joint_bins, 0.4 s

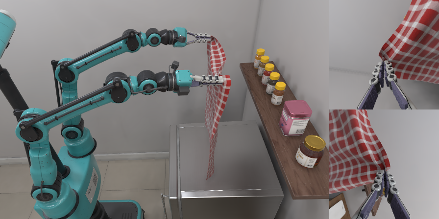R joints -12 15 74 0 11 -60, 773 -14 1502, 96 21 -19, 27 -45 85, 2. L joints 12 15 73 0 11 -60, 772 342 1503, 96 21 -19, -5 -52 -85, 2. Torso joints 172. Camera 648 -742 2005, -8 76 -65, 100 3 -9

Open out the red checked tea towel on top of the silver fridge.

128 128 128 128 128 128 4 128 128 128 128 128 128 2 128
